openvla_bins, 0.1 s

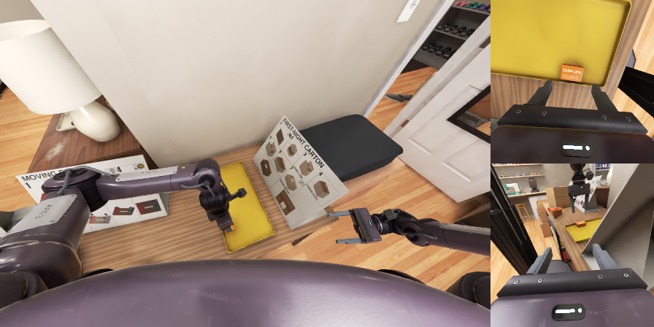R 329 234 595, -98 15 15, -3 -81 58, 80. L -79 216 637, 4 57 82, 42 73 -53, 78. Base. Head 0 54. Camera 750, 0 -58 -81

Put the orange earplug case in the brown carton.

128 128 128 128 128 128 185 129 129 130 128 128 131 180 128 128 128 128 128
